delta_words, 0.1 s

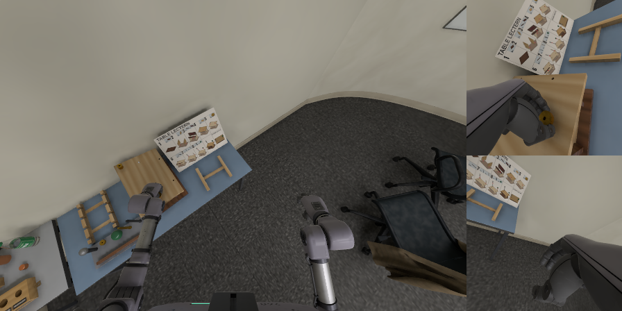R 305 720 54, 12 99 -6, -8 7 99, 40, tips 15 19 124, 23 74 125, 5 74 125, -11 40 66, -27 38 59. L -417 889 137, -20 96 -17, 0 -17 -98, 22, tips 16 -28 124, 22 -65 125, 5 -64 125, -12 -42 56, -28 -40 51. Base. Head 0 67. Camera 1074, 0 92 39, 100 0 0

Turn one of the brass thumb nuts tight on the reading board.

R right 0 tipaway 0 open 1t500500500i500500500m500500500r500500500l500500500 L left 1 down 2 near 1 tipnear 6 cw 27 tipright 5 close 15t501481494i499511497m500508497r500500500l500500500 B500500500 E501500
